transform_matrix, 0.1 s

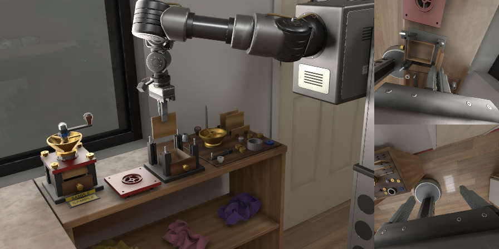R 455 -282 368, 0 0 -100, 0 -100 0, 110. L 484 449 184, 0 0 -100, 100 0 0, 5. Base. Camera -781 1090 674, 81 -47 -35, -52 -85 -5
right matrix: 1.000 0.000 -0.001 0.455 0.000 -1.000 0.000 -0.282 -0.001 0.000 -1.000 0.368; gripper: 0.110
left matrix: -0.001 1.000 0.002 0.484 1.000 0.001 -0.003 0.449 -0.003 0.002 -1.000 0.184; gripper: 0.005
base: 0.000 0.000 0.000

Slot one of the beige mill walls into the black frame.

right matrix: 1.000 0.000 -0.001 0.454 0.000 -1.000 0.000 -0.282 -0.001 0.000 -1.000 0.368
left matrix: -0.001 1.000 0.002 0.485 1.000 0.001 -0.003 0.450 -0.003 0.002 -1.000 0.178; gripper: 0.000
